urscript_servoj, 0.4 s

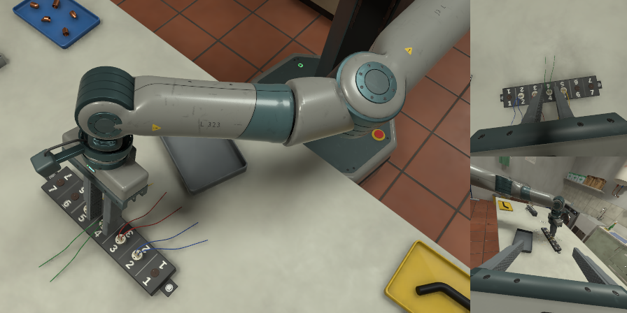R joints 51 51 -19 115 -83 67 -28, 625 -205 258, 45 81 -37, 89 -38 24, 128. L joints 86 11 -73 49 63 -86 -136, 866 132 54, 30 5 -95, 15 -99 -1, 28. Torso joints 607. Camera 889 440 753, -34 -33 -88, -76 65 5
servoj([0.8856, 0.8852, -0.3265, 2.0050, -1.4561, 1.1713, -0.4854]) # right
rq_move(0) # right
servoj([1.4945, 0.1954, -1.2787, 0.8610, 1.1055, -1.5096, -2.3661]) # left
rq_move(199) # left
set_torso([0.607])

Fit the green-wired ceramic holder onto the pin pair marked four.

servoj([1.5799, 0.2055, -1.2432, 0.9067, 1.1376, -1.6205, -2.3509]) # left
